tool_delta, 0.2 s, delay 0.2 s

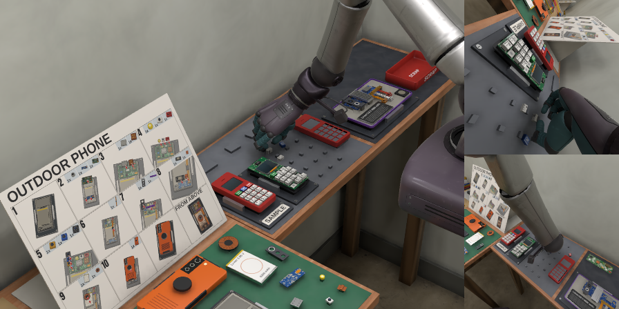R 62 1052 1509, -26 91 33, -78 0 -62, 6, tips 18 31 106, 18 62 108, 6 43 74, -10 40 66, -22 39 60. Base. Camera 1071, -1 58 81, 100 2 0

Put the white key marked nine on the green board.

R506500513495497489499t500501500i500500500m500500500r500500499l500500500 B500500500
